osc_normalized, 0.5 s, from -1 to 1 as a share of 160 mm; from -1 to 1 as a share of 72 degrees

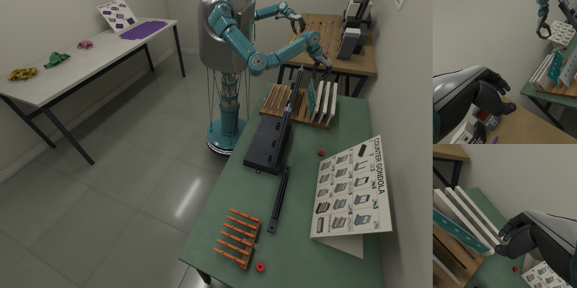R 584 -148 1011, -4 -2 -100, 99 14 -4, 19, tips 15 30 124, 24 64 125, 6 63 125. L 393 396 1053, 43 -25 -87, -75 43 -50, 30, tips 15 -25 125, 23 -70 125, 6 -70 125. Base. Camera 499 -1286 1600, -31 60 -74, 92 40 -5

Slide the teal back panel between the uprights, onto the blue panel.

[0.042, 0.516, -0.489, 0.006, 0.007, 0.030, 0.61, 0.000, 0.000, 0.000, 0.000, 0.000, 0.000, 0.000, 0.000, 0.000, 0.000, 0.000, 0.000, 0.000, 0.000, 0.000, 0.36, 0.000, 0.000, 0.000, 0.000, 0.000, 0.000, 0.000, 0.000, 0.000, 0.000, 0.000, 0.000]
